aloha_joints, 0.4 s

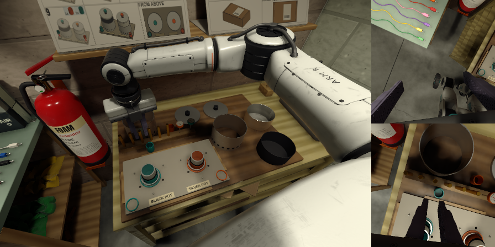R joints 93 17 -98 84 87 -81 68, 521 -46 905, 12 0 -99, -1 -100 0, 21. L joints 146 68 -111 106 -61 114 -115, 350 360 1158, 0 0 -100, 42 -91 0, 128. Torso joints 355. Base. Head -26 47. Camera 142 -35 1323, 61 -30 -73, -44 -90 0
[2.548, 1.183, -1.946, 1.842, -1.069, 1.987, -2.006, 1.00, 1.628, 0.291, -1.706, 1.462, 1.522, -1.415, 1.185, 0.17, 0.355, 0.000, 0.000, 0.000, -0.455, 0.820]

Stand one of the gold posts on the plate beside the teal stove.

[2.547, 1.184, -1.946, 1.844, -1.068, 1.986, -2.005, 1.00, 1.594, 0.003, -1.692, 1.044, 1.485, -1.418, 1.215, 0.17, 0.355, 0.000, 0.000, 0.000, -0.455, 0.820]
